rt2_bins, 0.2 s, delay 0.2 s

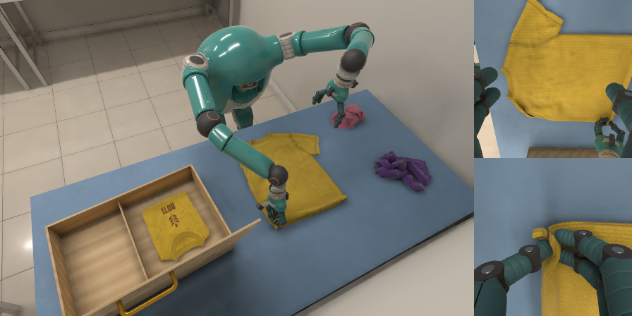R 742 -156 28, 33 -2 -94, -94 -2 -33, 0, tips 0 -8 142, 12 9 144, -12 9 144. L 516 140 298, -4 -1 -100, 100 -1 -4, 112, tips 0 65 145, 12 -64 147, -12 -64 146. Base. Camera 1022 -520 1030, -50 28 -82, 43 90 5

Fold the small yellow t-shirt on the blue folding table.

0 127 130 128 128 128 128 255 128 128 128 128 128 128 128 128 128 128 128 128 128 128 128 29 128 128 128 128 128 128 128 128 128 129 126 128
